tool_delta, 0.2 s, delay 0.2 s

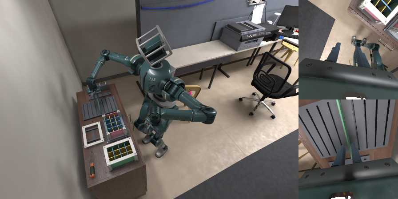R -497 1066 1036, 0 100 0, -93 0 -38, 18. L 28 897 558, 0 100 0, -67 0 75, 44. Base. Camera 1975, 0 72 69, 100 1 0

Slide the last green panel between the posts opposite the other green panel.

R500500518 L500500500500500500500 B500500500
